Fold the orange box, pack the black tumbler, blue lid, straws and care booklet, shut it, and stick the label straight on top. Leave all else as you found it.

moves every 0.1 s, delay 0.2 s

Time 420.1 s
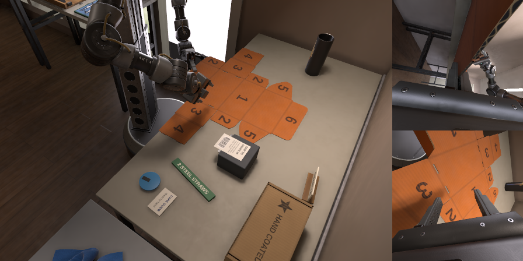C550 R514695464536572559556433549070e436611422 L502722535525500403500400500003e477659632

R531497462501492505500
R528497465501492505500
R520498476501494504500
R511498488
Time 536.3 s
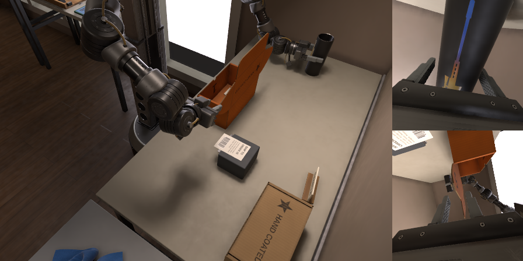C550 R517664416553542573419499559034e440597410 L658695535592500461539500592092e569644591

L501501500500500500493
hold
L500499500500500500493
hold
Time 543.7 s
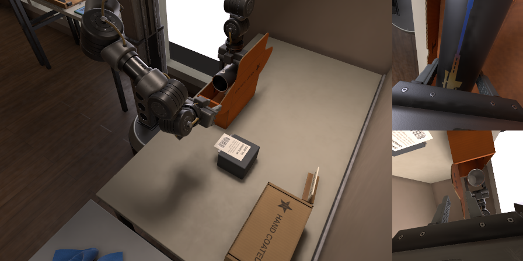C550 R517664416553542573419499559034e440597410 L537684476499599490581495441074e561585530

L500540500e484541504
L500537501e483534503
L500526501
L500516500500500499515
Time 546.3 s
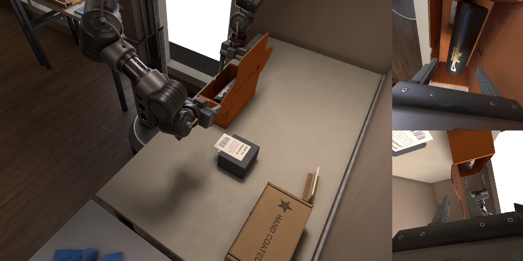C550 R516664416553542573419499559034e440597410 L538682479486596475582497443075e574596544

L515488529475498518500
L517490528475498517493
L519490528475498516500
L520491528476498515493
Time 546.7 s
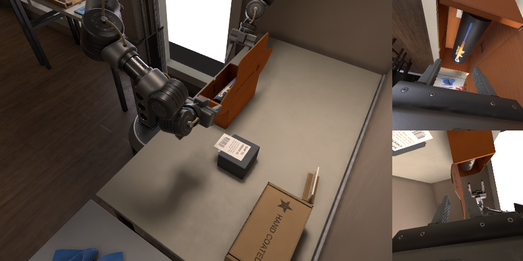C550 R517664417553542573419499559034e440597410 L543676491465577446584500445061e593606578

L514494519484499510500
L506498508492499504493
L500500500498500501500
L499501499500500500493
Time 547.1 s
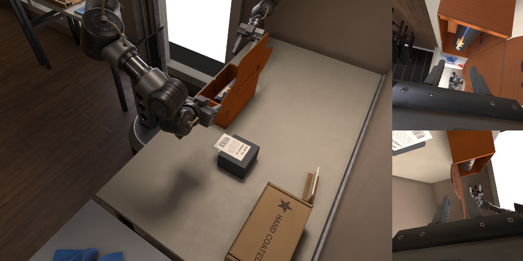C550 R517664417553542573419499559034e440597410 L549673500456555429585500447054e594616607

hold
L500500501500500500493
hold
L500500500500500500497
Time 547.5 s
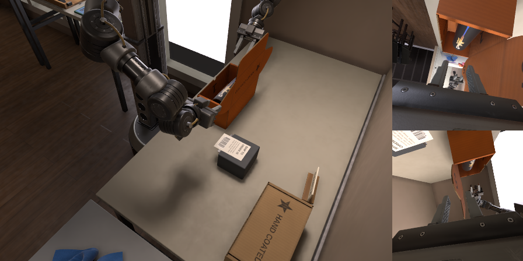C550 R517664416553542573419499559034e440597410 L549673500455553428585500447033e594616608

Le498504501
Le492515505
Le486524508
Le482529508
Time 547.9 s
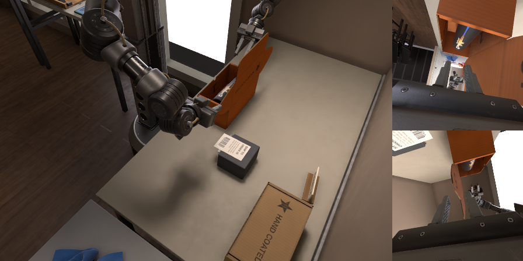C550 R517664416553542573419499559034e440597410 L549673500455553428585500447030e593617608

Le481529506
Le480528504
Le479528502
Le477528499
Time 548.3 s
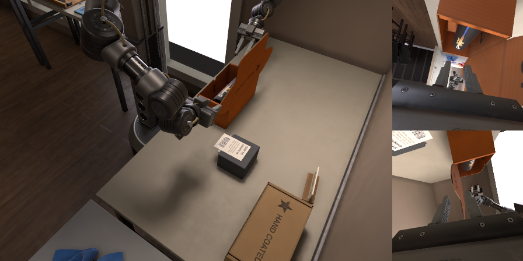C550 R517664417553542573419499559034e440597410 L549673500455553428585500447030e587627611

Le476527497
Le475526495
Le474525493
Le473525490
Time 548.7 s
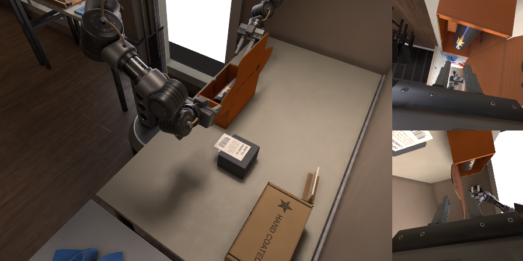C550 R517664416553542573419499559034e440597410 L549673500455553428585500447030e578638611

Le471523487
Le471522484
Le473518483
L500500500
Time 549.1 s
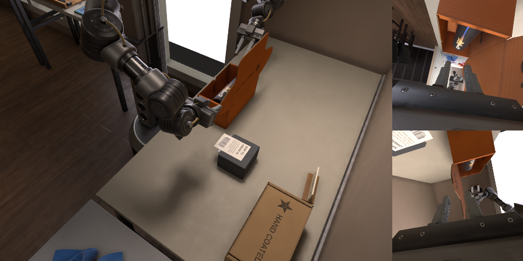C550 R517664416553542573419499559034e440597410 L549673500455553428585500447030e567648608

hold
hold
R505503504 L519490510495497503503e508495518
R509506508500499501497 L537480519490494506500e512493533
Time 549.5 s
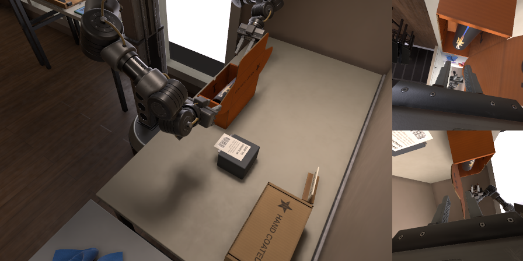C550 R517664416553542573419499559034e440597410 L549673500455553428585500447030e560653604

R511506511 L549474526487492507500
R510505510500499500497 L549474525487492507500
R507505509500500500500 L546479518489494505500
R505505508500500500497 L542487508493496503500
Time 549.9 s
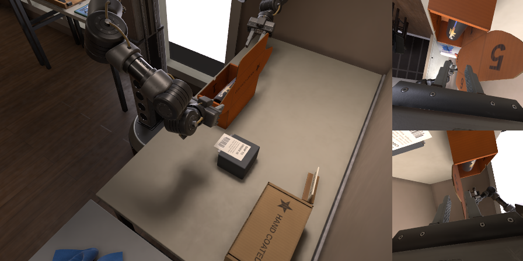C550 R519666419552542574419499558031e443598410 L561667506457543420588500453033e564651614

R505505507 L535496497496498502500
R506505507 L527503491498499501497
R507505508 L514512487496500502500
R506504509 L504517485493500503497
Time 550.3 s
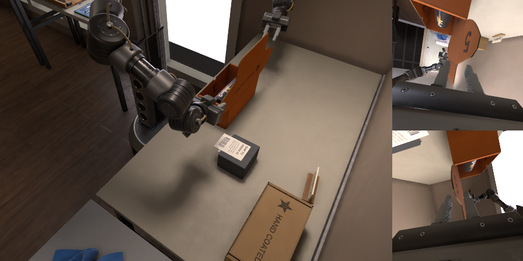C550 R522668423552543574418499558026e443601411 L579661509460531413591500458033e569647617

R505505510 L496521484492500504500
R505504509500500500497 L493520484492499503497
L494515490495499502500
L498507496498499501497
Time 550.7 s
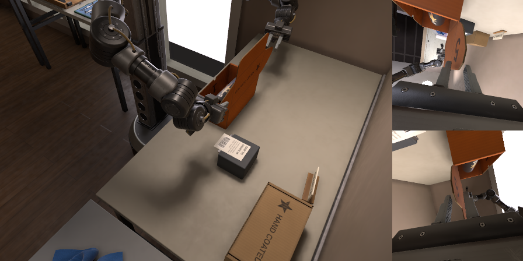C550 R525670426552542574418499558026e444603412 L581668503459521411591500458024e569647611

R500500500500500500497
L500499501500500500497
R500500501500500500497
L500500500500500500497
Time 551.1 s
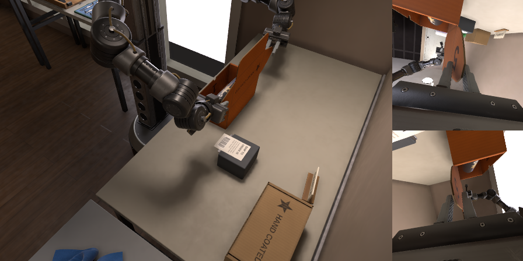C550 R526670427552543574418499558020e444604412 L580671501460517410591500459018e567649609

R500500500500500500497
L500500500500500500497
R500499500500500500497
L500499500500500500497
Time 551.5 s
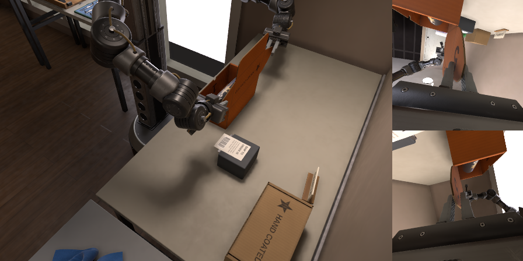C550 R526671427552543574418499558014e444604412 L580671501460517410591500459013e567649609

R500500500500500500497
R500500500
R500500500500500500497
hold
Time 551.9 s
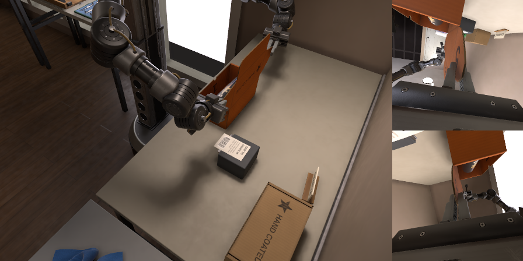C550 R526670427552543574418499558006e444604412 L580671501459518410591500459010e567649609

hold
R499500501500502499500 L499500501500499500500
R495501505500509500500 L496500502500492500500
R491501508500517500507 L492500505500483500500
R488501510500523499500 L488500506500478500500
